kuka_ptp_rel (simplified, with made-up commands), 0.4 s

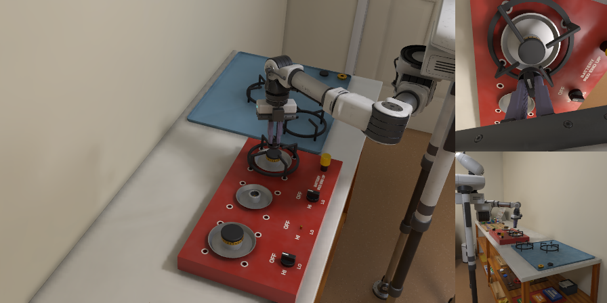R joints -87 103 86 120 83 96 31, 595 222 169, -8 17 -98, -90 -44 0, 12. Torso joints 636. Base. Camera 280 1518 1164, 26 -74 -62, -93 -36 4

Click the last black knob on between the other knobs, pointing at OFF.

PTP_REL {A1 -11.29, A2 0.16, A3 1.29, A4 -2.63, A5 -0.93, A6 0.39, A7 -8.61}
GRIP(0.0)
